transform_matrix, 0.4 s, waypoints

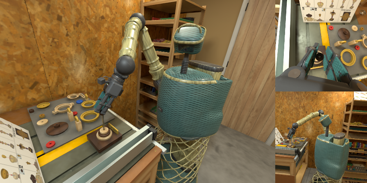R 629 141 1081, 54 4 -84, 6 -100 -1, 25. Base. Camera 658 668 1401, -34 -84 -41, -93 36 4
matrix: 0.839 0.058 0.542 0.629 0.044 -0.998 0.038 0.141 0.543 -0.008 -0.840 1.081; gripper: 0.025
base: 0.000 0.000 0.000

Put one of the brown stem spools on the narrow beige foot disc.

matrix: 0.839 0.058 0.541 0.629 0.045 -0.998 0.037 0.142 0.542 -0.006 -0.840 1.022; gripper: 0.000
